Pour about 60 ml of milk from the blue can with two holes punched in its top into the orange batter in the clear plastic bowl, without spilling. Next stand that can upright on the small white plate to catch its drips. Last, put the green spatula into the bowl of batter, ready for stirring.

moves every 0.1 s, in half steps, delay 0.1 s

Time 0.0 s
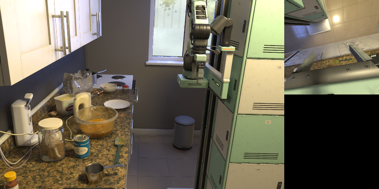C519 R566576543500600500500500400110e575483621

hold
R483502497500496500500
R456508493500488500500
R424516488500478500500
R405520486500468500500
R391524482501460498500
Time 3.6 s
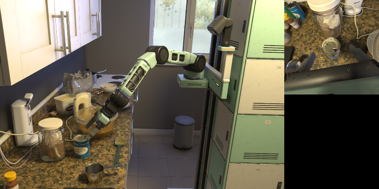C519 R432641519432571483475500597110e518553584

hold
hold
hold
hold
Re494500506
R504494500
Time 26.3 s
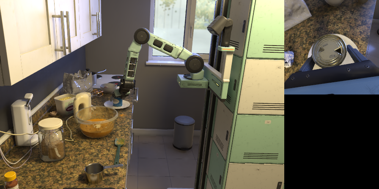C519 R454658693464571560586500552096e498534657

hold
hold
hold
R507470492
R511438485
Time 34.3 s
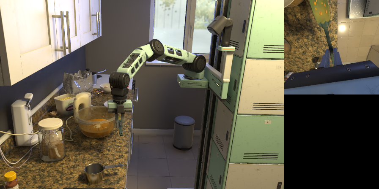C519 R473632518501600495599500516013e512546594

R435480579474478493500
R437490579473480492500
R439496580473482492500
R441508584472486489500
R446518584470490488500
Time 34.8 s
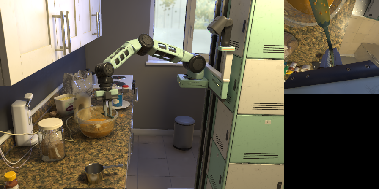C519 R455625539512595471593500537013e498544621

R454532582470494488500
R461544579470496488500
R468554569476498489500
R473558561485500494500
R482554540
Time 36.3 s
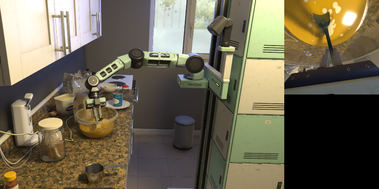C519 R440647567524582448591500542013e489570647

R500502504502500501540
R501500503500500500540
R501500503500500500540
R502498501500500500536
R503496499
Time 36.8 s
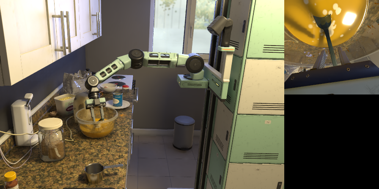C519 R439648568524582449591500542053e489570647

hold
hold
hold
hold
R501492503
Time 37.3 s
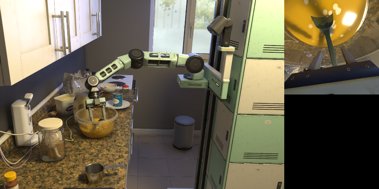C519 R439648568524582449591500542060e489570647

R498472512
R494446524502500501500
R496418532505500503500
R507398533509500505500
R527392529517500507500
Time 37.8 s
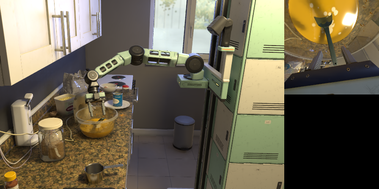C519 R438641571524583449591500542060e490563650

R548396517524500511500
R559402510527500513500
R556412506525500512500
R545432505523498508500
R533454502515498506500
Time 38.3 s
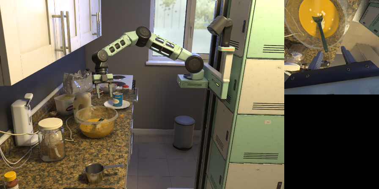C519 R447615577516592464591501542060e499532653

R518478501508500502500
R506490501
hold
hold
hold
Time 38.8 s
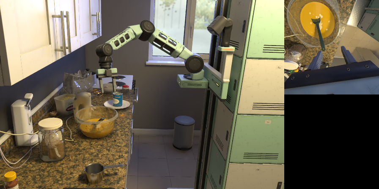C519 R452607578512596474591500542060e503525651

hold
R504498497
hold
R504498497
R504498497
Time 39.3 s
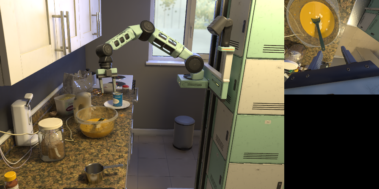C519 R452607577512596473591500542060e503525651

hold
hold
hold
hold
hold
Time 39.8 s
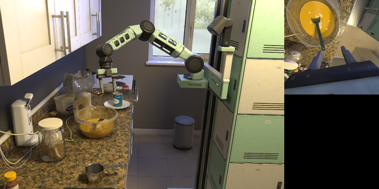C519 R453607577512596473591500542060e503525651

hold
hold
hold
hold
hold
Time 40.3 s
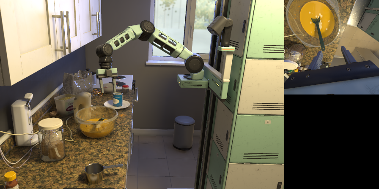C519 R453607577512596473591500542060e503525651

hold
hold
hold
hold
hold
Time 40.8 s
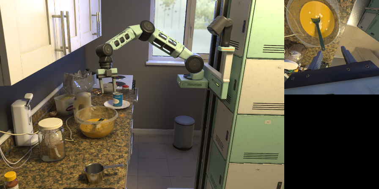C519 R453607577512596473591500542060e503525651

done
